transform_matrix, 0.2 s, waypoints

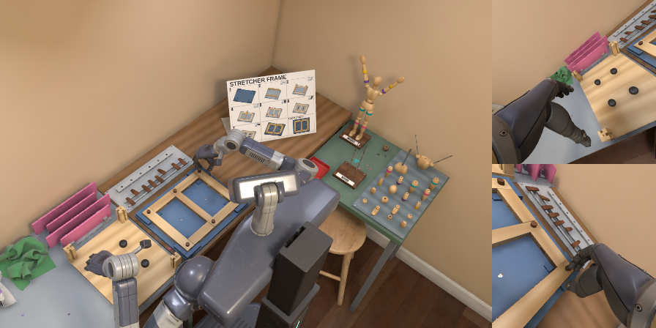R 522 -290 47, 1 1 -100, 93 37 1, 22, tips 15 27 124, 24 64 124, 6 66 125, -10 41 66, -21 40 59. L 347 321 203, 0 0 -100, -100 0 0, 96, tips 15 12 123, 21 -106 124, 4 -106 125, -13 -107 122, -28 -104 102. Base. Camera -335 659 1571, 37 -54 -76, -76 -64 9
right matrix: -0.371 0.929 0.008 0.522 0.929 0.371 0.005 -0.290 0.002 0.009 -1.000 0.047; gripper: 0.022; thumb: 0.015 0.027 0.124; index: 0.024 0.064 0.124; middle: 0.006 0.066 0.125; ring: -0.010 0.041 0.066; little: -0.021 0.040 0.059
left matrix: 0.000 -1.000 -0.002 0.347 -1.000 0.000 -0.002 0.321 0.002 0.002 -1.000 0.203; gripper: 0.096; thumb: 0.015 0.012 0.123; index: 0.021 -0.106 0.124; middle: 0.004 -0.106 0.125; ring: -0.013 -0.107 0.122; little: -0.028 -0.104 0.102
base: 0.000 0.000 0.000

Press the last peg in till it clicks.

right matrix: -0.370 0.929 0.000 0.521 0.929 0.370 0.002 -0.291 0.002 0.001 -1.000 0.035; gripper: 0.024; index: 0.024 0.066 0.125
left matrix: 0.000 -1.000 -0.003 0.347 -1.000 0.000 -0.002 0.321 0.002 0.003 -1.000 0.203
